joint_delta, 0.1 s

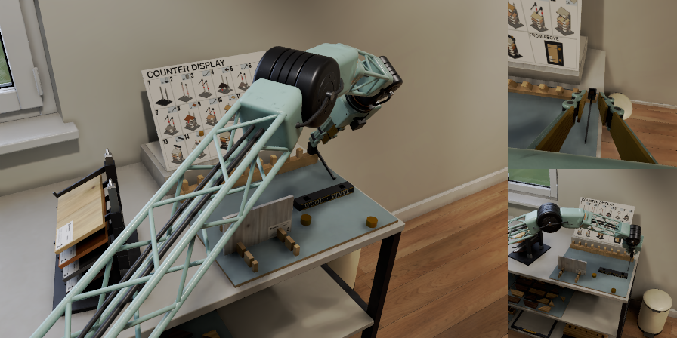R joints 64 64 46 40 58 -82, 708 -951 119, 61 0 -79, 0 -100 0, 31. Torso joints 43. Base. Camera -311 -94 809, 73 -44 -53, -50 -86 2

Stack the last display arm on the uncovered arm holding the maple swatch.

R493516485500495505500 B500500500
